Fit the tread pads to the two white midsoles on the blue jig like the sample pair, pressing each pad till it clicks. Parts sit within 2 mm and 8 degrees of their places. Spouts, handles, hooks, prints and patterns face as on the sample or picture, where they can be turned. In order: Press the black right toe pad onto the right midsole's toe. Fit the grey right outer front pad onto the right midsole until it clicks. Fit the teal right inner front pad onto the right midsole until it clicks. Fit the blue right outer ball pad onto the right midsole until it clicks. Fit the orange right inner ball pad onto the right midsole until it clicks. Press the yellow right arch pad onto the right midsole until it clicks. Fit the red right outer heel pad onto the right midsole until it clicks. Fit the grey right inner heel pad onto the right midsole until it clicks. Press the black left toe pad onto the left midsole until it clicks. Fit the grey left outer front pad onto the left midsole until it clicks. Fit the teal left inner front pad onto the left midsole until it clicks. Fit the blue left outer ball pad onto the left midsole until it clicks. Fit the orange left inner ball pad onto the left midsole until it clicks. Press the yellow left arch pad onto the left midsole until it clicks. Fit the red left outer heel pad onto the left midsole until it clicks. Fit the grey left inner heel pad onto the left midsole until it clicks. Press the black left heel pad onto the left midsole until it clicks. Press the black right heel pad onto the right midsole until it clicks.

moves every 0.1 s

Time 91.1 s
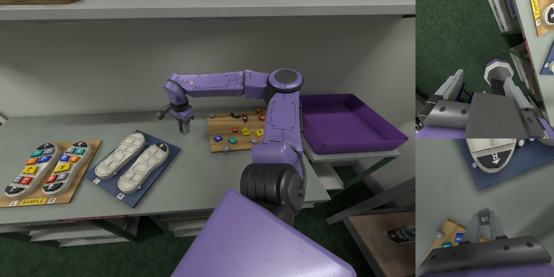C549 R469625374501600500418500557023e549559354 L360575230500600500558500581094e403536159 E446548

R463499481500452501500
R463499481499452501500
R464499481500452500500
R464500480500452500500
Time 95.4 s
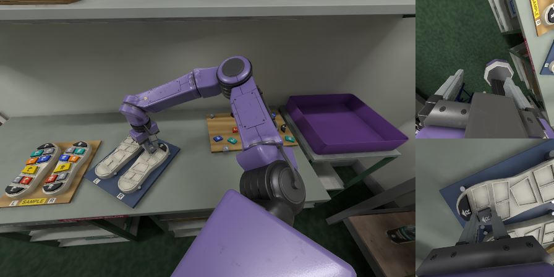C549 R436634356500600500438500422030e516552354 L360575230500600500558500581094e403535159 E446548

R501491500
R505483500500502500500
R511476501500506500500
R528478503500515500500
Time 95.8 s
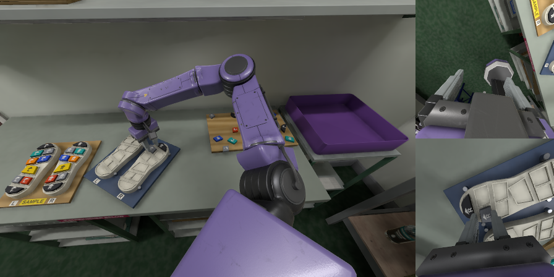C549 R437629356500600500436500423030e518551354 L360575230500600500558500581094e403535159 E446548

R546484506500524500509
R565492509500533499500
R576496510500538500500
R583499511500542499500
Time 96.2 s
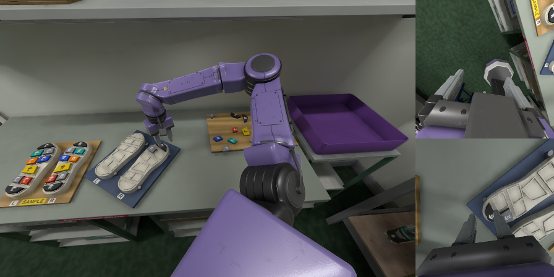C549 R455625359499600501416500446039e537552355 L360575230500600500558500581094e403536159 E446548

R586500510499544500500
R585501509499544499500
R584502507499544500500e573605469
R583503507499544499500
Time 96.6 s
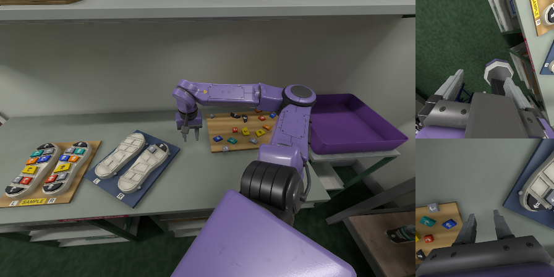C549 R481624362498600500400498491039e565575350 L360575230500600501558500581094e402536159 E446548

R586502509500545499500
R589501511500546498500
R589500511500546498500e545529440
R589500511499545498500e542512440
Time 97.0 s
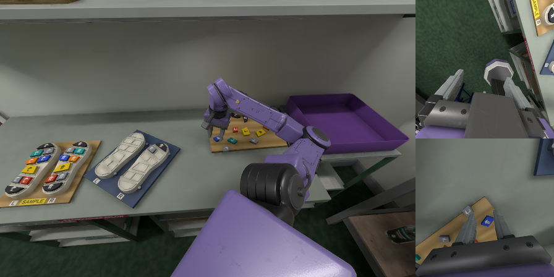C549 R509625365498600500408498539039e581598332 L360575230500600500558500581094e403535159 E446548

R589500512499545497500e538501442
R589500511500545497500e532497443
R589500511500545498500e526495446
R589500511500545498500e521496450
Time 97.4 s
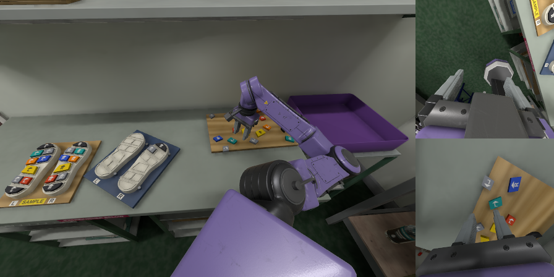C549 R536625369499600500438499579039e592599313 L360575230500600500558500581094e403536159 E446548

R589500511500544498500
R588500511500544498500
R588500511500544499500
R586500511500544499500
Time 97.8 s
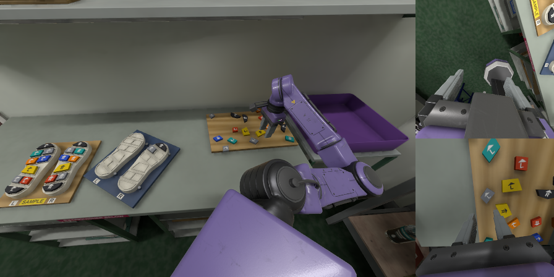C549 R564625373499600500483500598039e596599300 L360575230500600500558500581094e403535159 E446548

R582501510500542499500
R573507509500537499500
R561514507500530499500
R545520505500522499500
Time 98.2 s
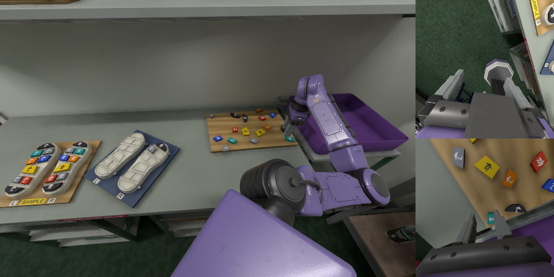C549 R588627376499600500525500597039e597599297 L360575230500600501558500581094e403535159 E446548

R530521504500515499500
R517519502e495513500
R508515501
R503510500
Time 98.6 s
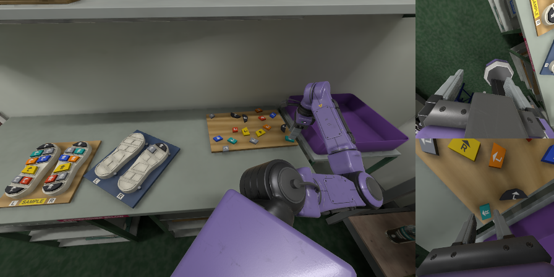C549 R596633377499600500538500593039e596603296 L360575230500600500558500581094e403535159 E446548

R501506500500501499500
hold
hold
hold
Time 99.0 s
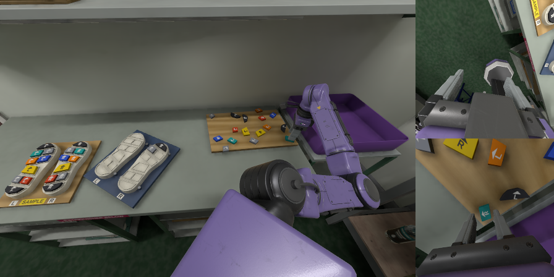C549 R596635377500600500538500592039e595604296 L360575230500600500558500581094e403535159 E446548

R500503501
R500507501
R500512501
R500515501e500501496
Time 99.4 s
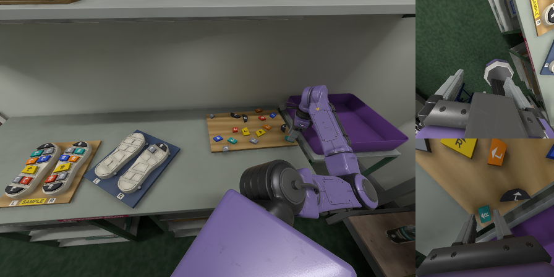C549 R596637377500600500538500592039e595605296 L360575230500600500558500581094e403535159 E446548

R501513500e503495495
R501509500500500500491e505490495
Re504492496
hold
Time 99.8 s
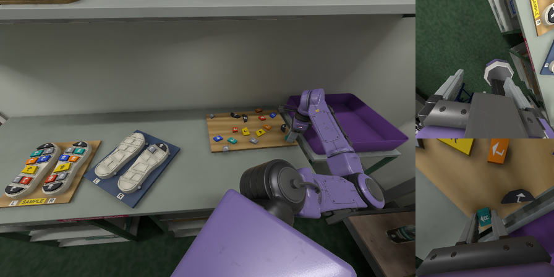C549 R596640377500600500538500592030e596603295 L360575230500600500558500581094e403535159 E446548

hold
R500500500500500500470
hold
hold
R500496500
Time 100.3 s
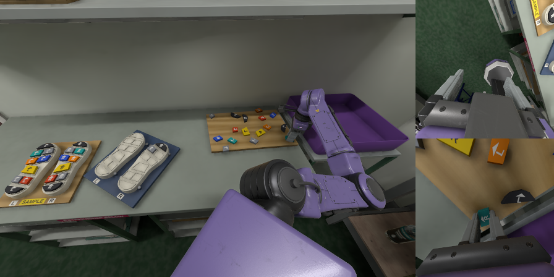C549 R596640377500600500538500592023e596602295 L360575230500600500558500581094e403535159 E446548

R499491500
R496479499500498500500
R490468499500495500500
R475462497500486500500
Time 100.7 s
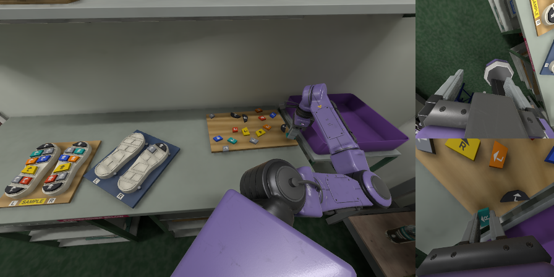C549 R595633377500600500536500593023e597599295 L360575230500600500558500581094e402535159 E446548

R458463496500477500500
R440474494500468500500
R428485492500462500500
R421495490500458501500
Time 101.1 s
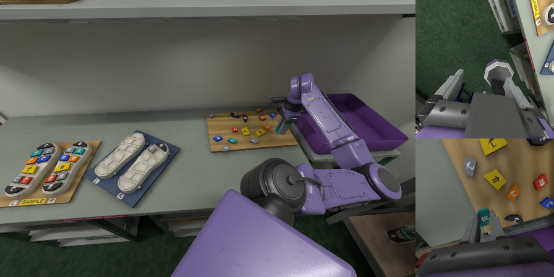C549 R576625375501600501501499600023e599593297 L360575230500600500558500581094e403535159 E446548

R418499489499456501500
R417500489499456501500e494499528
R417500488499456501500
R417500488500456501500
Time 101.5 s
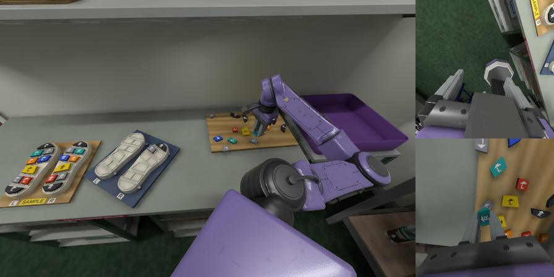C549 R550625371501600500454500589023e597592305 L360575230500600500558500581094e403535159 E446548

R417500487500455501500
R418501487500455501500
R418500486500455501500
R418500485500456501500
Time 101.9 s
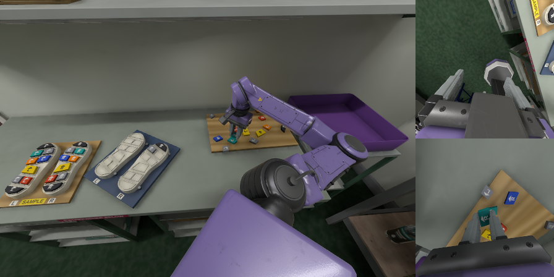C549 R523625367500600500417500556023e592590320 L360575230500600500558500581094e403535159 E446548

R417500485500456501500
R417500484500456501500
R418500484500455501500
R418499483500455501500
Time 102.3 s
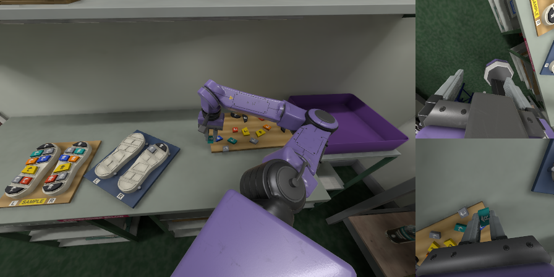C549 R497625362501600500400501510023e579583339 L360575230500600500558500581094e403535159 E446548

R419499483500455501500
R418499482500456501500
R418500481500456501500
R420500481500457501500
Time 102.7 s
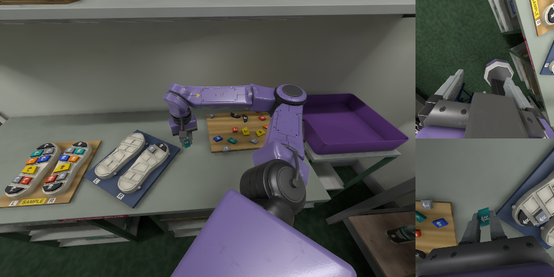C549 R471625356501600500408501461023e557571353 L360575230500600500558500581094e403535159 E446548

R423500481500459501500
R432500483500463502500
R443501485500469502500
R458504490500477502500
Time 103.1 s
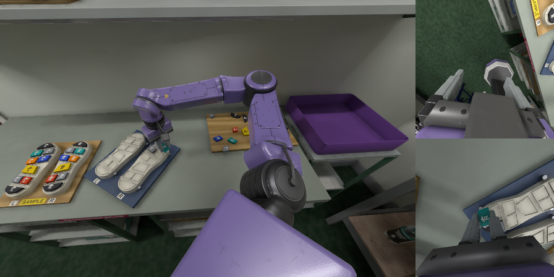C549 R450625350501600500430500428023e535563358 L360575230500600500558500581094e403535159 E446548

R472507494500485501500
R484508497500492501500
R493508499
R498507500
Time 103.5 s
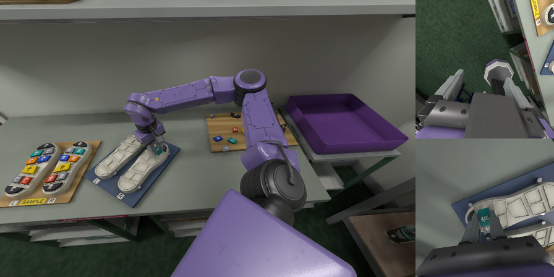C549 R445628349500600500438500422023e527562358 L360575230500600500558500581094e403535159 E446548

R500506501
R500504500
hold
hold
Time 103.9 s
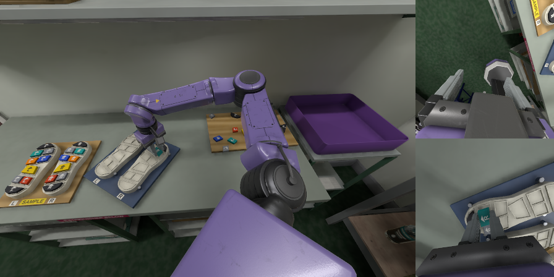C549 R444629349500600500438500422024e527563358 L360575230500600500558500581094e403535159 E446548

hold
R500503500
R500506500
R500509500
R500511500
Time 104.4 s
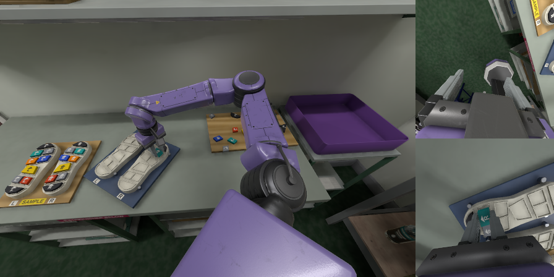C549 R444631349500600500438500422024e527563358 L360575230500600500558500581094e403535159 E446548

R500511500
R500511500
R500511501
R500513501
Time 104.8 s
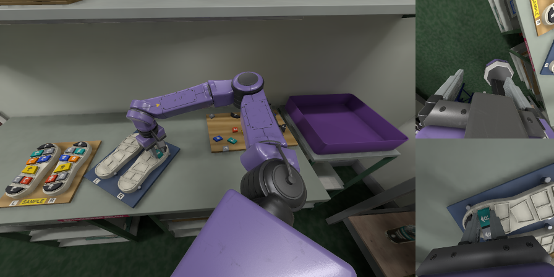C548 R444633350500600500438500422024e526564359 L360575230500600501558500581094e402536160 E446548

R500516501
R500518502
hold
hold
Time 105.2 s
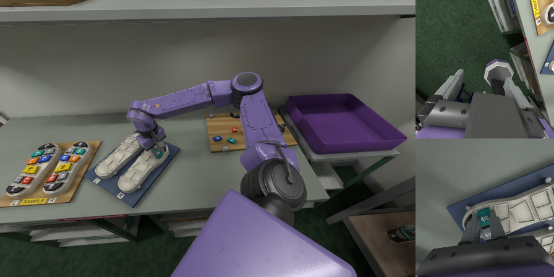C548 R443634350499600501438500422024e525565360 L360575231500600501558499581094e402536161 E446548

hold
R500510501
R500504501
R501501501
R500500501499500500510
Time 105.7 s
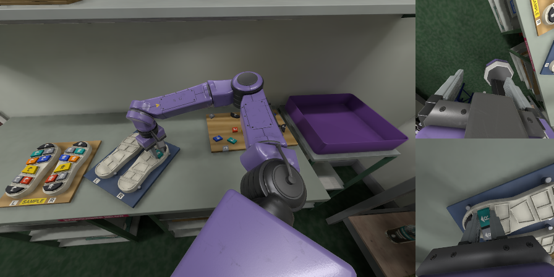C549 R444634349500600500438500422024e526564359 L360575230500600501558500581094e402536160 E446548

R500500501499500500506
R500498500
R501495500
R501491500500501500500
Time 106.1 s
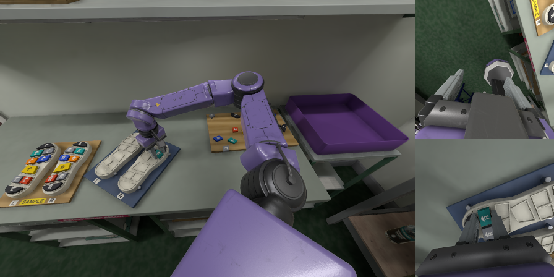C549 R444633349500600500438500422030e527564358 L360575230500600500558500581094e403535159 E446548

R502483501500502500500e505499500
R505477502500505500500e507495499
R514478506500512500500e517499500
R524483510500521500509
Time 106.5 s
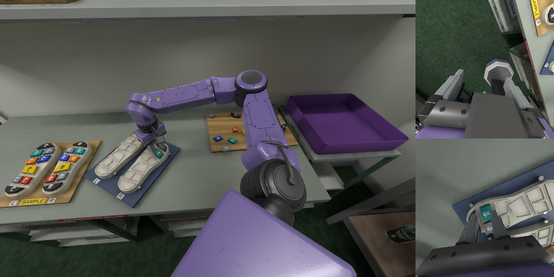C549 R446627350500600500434500425030e529563358 L360575230500600500558500581094e403535159 E446548

R535491515500530500500
R542496518500537500500
R545499520500540500500
R547500520500542499500
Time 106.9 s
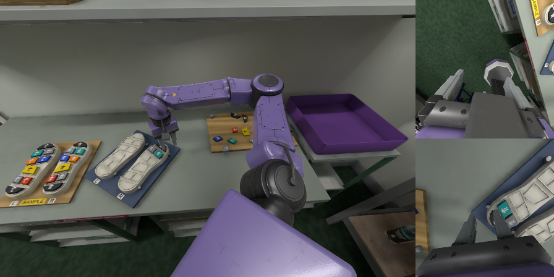C549 R458625355499600500411499454039e542566357 L360576230500600500558500581094e403536159 E446548

R547500520500542499500
R547500520500542499500
R548500520500542500500
R548501520500542500500
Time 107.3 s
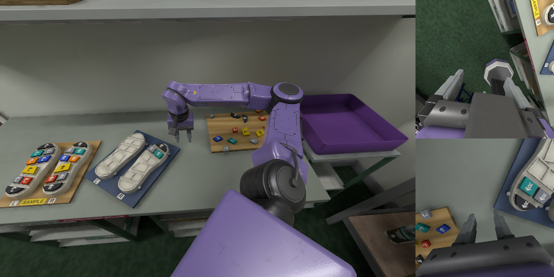C549 R473625362499600500400499500039e557571354 L360576230500600501558500581094e403536159 E446548

R548501520500542499500
R547500521500542499500
R547500521500542499500
R547500521500542500500
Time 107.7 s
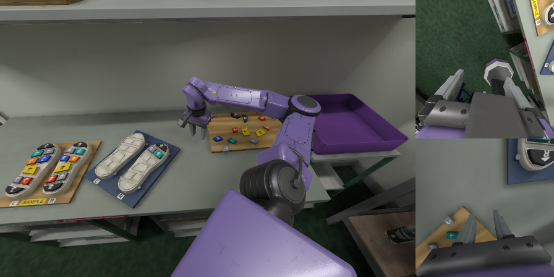C549 R488625369499600500411499545039e569578347 L360576230500600500558500581094e403536159 E446548

R546501520500541500500
R544504519500538499500
R537509516500533499500
R530516513500527499500
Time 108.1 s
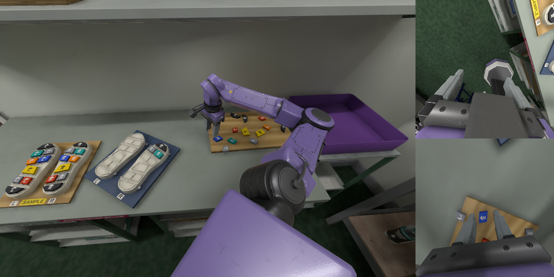C549 R503626375499600500439499579039e578584339 L360576230500600500558500581094e402536159 E446548

R521520509500519499500
R514521506500512499500
R508518503500507500500
R504514502
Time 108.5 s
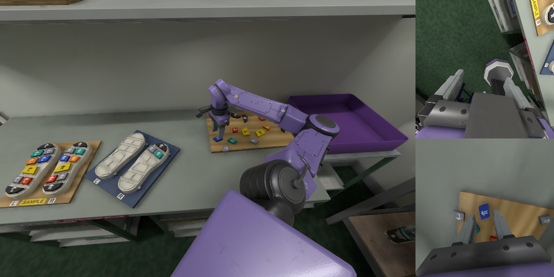C549 R508633377500600500454500589039e581587336 L360576230500600500558500581094e402536159 E446548

R501509501
hold
hold
hold
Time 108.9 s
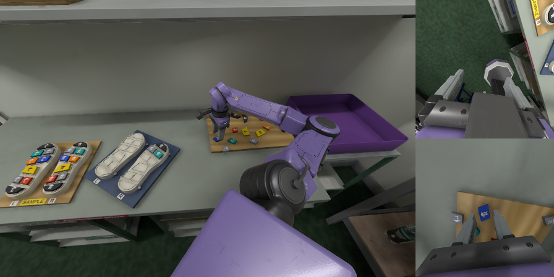C549 R509635378500600500455500589039e581587336 L360576230500600500558500581094e403536159 E446548

R500500500
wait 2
R500504499
R501508499500499500500
R501512499
R501514499
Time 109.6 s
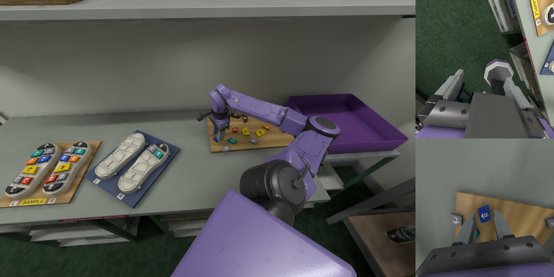C549 R509638377500600500454500589039e582588335 L360576230500600500558500581094e403536159 E446548

R500513499
R500509500500500500491
hold
hold
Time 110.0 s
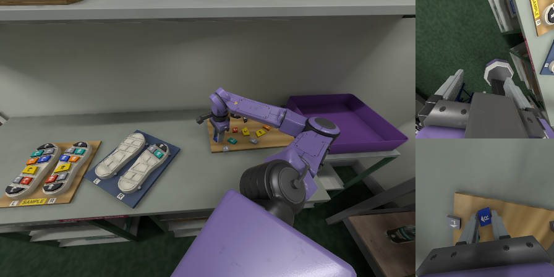C549 R509640377500600500454500589030e582588335 L360576230500600500558500581094e403536159 E446548

hold
R500500500500500500470
hold
hold
R500497500
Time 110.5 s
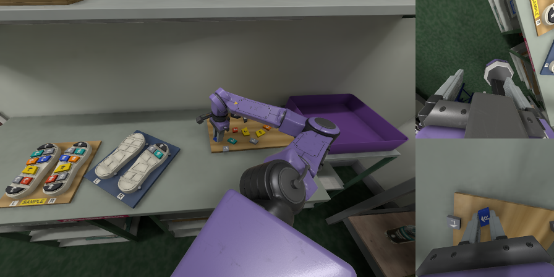C549 R509640377500600500454500589023e582588335 L360576230500600500558500581094e402536159 E446548

R500492500
R498480499500499500500
R494469497500496500500
R483463493500488500500
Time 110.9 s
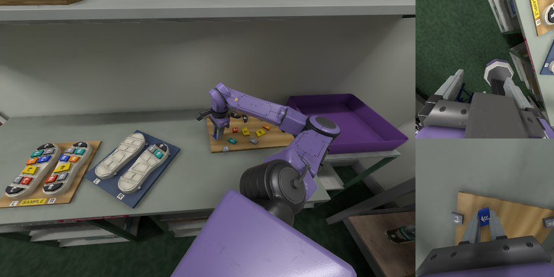C549 R508634377500600500452500588023e581587335 L360576230500600500558500581094e402536159 E446548

R472464489500479500500
R459473484500470500500
R450484481500464500500
R444493479500460500500
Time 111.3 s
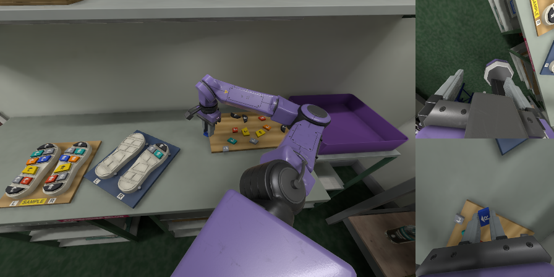C549 R495626372500600500426500568023e575582343 L360576230500600500558500581094e402536159 E446548

R442498479500458500500
R441500478500457500500
R441500478500457501500
R442500478500458501500
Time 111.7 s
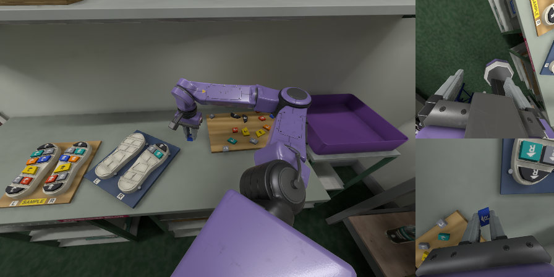C549 R476625365501600500403501526023e561573352 L360576230500600500558500581094e403536159 E446548

R441500478499458501500e448479518
R441500478499457501500
R441500477499457501500
R441500478500457501500
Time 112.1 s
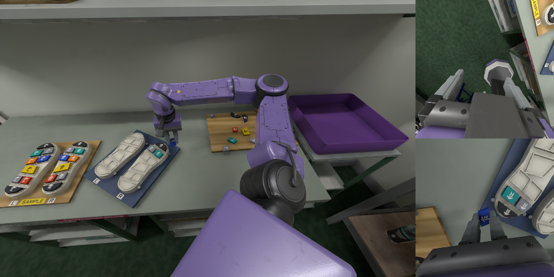C549 R457625358501600500402500479023e543565357 L360575230500600500558500581094e403535159 E446548

R442500478500458501500
R443500479500459501500
R447501480500461501500
R454501483500466501500
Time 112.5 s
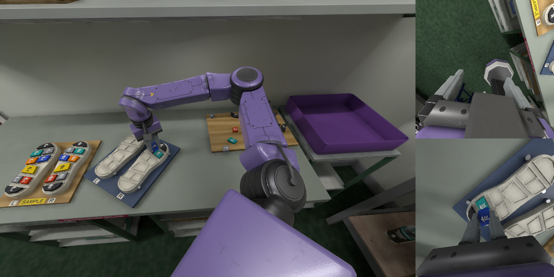C549 R440625351501600500422500438023e525560358 L360575230500600500558500581094e403535159 E446548

R462502486500473501500
R473505490500481501500
R483507494500488501500
R491509497500493501500
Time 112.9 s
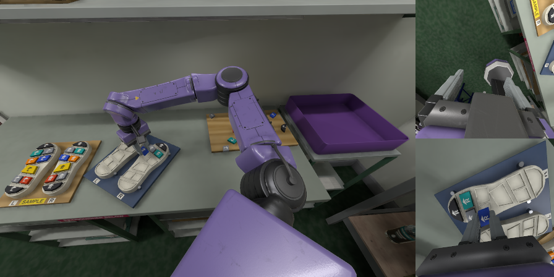C549 R431626348500600500437500423023e514559356 L360575230500600500558500581094e403535159 E446548

R496509499
R499508500
R500506500
hold
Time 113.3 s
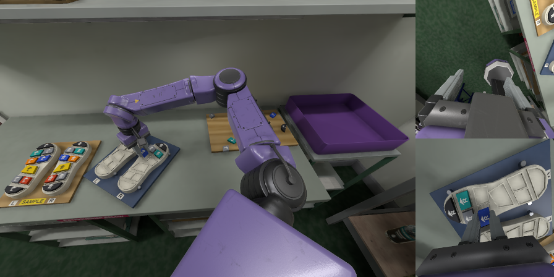C549 R430629348500600500438500421024e513560356 L360575230500600500558500581094e403535159 E446548

hold
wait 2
R500503500
R501506500500501500500
R501509500
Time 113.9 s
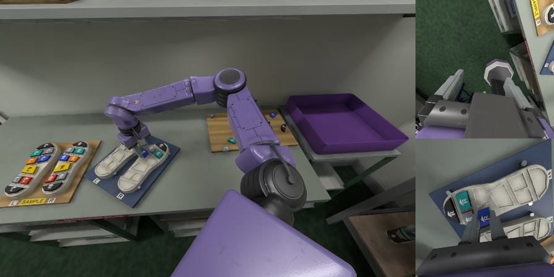C549 R430630348500600500438500421024e513561356 L360575230500600500558500581094e403535159 E446548

R501511500
R500511500e498507501
R500511501e497507501
R499512501e498508501
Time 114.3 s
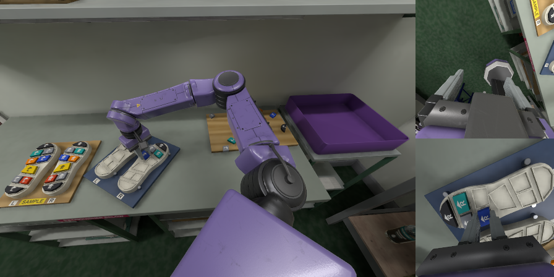C549 R430633348500600500438499422024e513563356 L360575230500600500558500581094e403535159 E446548

R500514501e498508501
R500517501
R500518502
R500519502
